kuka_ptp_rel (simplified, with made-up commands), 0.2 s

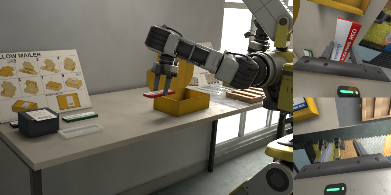R joints 147 68 -114 135 -64 93 60, 296 -239 223, 17 1 -99, 7 -100 0, 65. L joints 114 39 -113 99 -79 91 -31, 452 214 127, -1 21 -98, -100 -6 -1, 50. Torso joints 305. Base. Camera -578 1168 474, 74 -63 -26, -64 -77 4

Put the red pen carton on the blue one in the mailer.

R: PTP_REL {A1 0.01, A2 -0.08, A3 0.02, A4 -0.03, A5 0.04, A6 0.00, A7 0.03}
L: PTP_REL {A1 -0.74, A2 -7.64, A3 1.04, A4 -2.48, A5 2.34, A6 -0.69, A7 4.80}
L: GRIP(40.3)
